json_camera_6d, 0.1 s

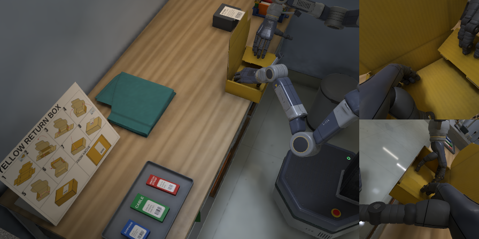R 410 -341 1693, 0 61 79, -45 71 -54, 96, tips 109 -11 70, 24 114 120, 4 119 122, -14 113 119, -29 103 103. L 320 -173 1628, 14 35 93, 85 44 -29, 74, tips 19 -6 125, 21 -94 126, 5 -95 125, -12 -98 121, -28 -95 107. Base. Camera 2008, -1 -61 -79
{"right": {"position": [0.410, -0.341, 1.693], "rotation": [0.892, 0.359, -0.274, -0.452, 0.706, -0.545], "gripper": 0.096, "thumb": [0.109, -0.011, 0.070], "index": [0.024, 0.114, 0.120], "middle": [0.004, 0.119, 0.122], "ring": [-0.014, 0.113, 0.119], "little": [-0.029, 0.103, 0.103]}, "left": {"position": [0.320, -0.173, 1.628], "rotation": [0.510, -0.826, 0.240, 0.850, 0.439, -0.292], "gripper": 0.074, "thumb": [0.019, -0.006, 0.125], "index": [0.021, -0.094, 0.126], "middle": [0.005, -0.095, 0.125], "ring": [-0.012, -0.098, 0.121], "little": [-0.028, -0.095, 0.107]}, "base": [0.000, 0.000, 0.000]}

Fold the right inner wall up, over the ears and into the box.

{"right": {"position": [0.399, -0.317, 1.702], "rotation": [0.893, 0.353, -0.278, -0.449, 0.715, -0.536], "gripper": 0.096, "thumb": [0.024, -0.010, 0.123], "index": [0.021, 0.095, 0.125], "middle": [0.004, 0.104, 0.126], "ring": [-0.013, 0.103, 0.122], "little": [-0.028, 0.101, 0.104]}, "left": {"position": [0.323, -0.165, 1.637], "rotation": [0.507, -0.828, 0.241, 0.848, 0.429, -0.310], "gripper": 0.080, "thumb": [0.015, 0.000, 0.124], "index": [0.021, -0.094, 0.126], "middle": [0.004, -0.095, 0.125], "ring": [-0.012, -0.095, 0.121], "little": [-0.028, -0.097, 0.107]}, "base": [0.000, 0.000, -0.001]}
